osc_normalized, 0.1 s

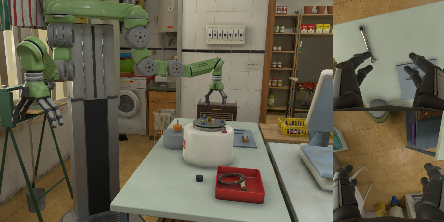R 506 -374 229, 0 0 -100, 76 66 0, 126, tips 19 -85 140, 18 85 140, -18 85 140, -18 -85 140. L 129 723 139, 1 -2 -100, 79 61 0, 85, tips 18 54 147, 18 -47 147, -18 -47 147, -18 48 147. Base. Camera 1631 -488 503, -85 48 -21, 49 87 1

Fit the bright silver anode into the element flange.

[0.000, 0.000, 0.000, 0.000, 0.000, 0.000, -1.00, 0.000, 0.000, 0.000, 0.000, 0.000, 0.000, 0.000, 0.000, 0.000, 0.000, 0.000, 0.000, 0.130, 0.001, 0.079, 0.008, 0.011, -0.061, -0.06, 0.000, -0.017, 0.000, 0.000, 0.018, 0.000, 0.000, 0.026, 0.000, 0.000, -0.019, 0.000, 0.000, 0.000, 0.000]
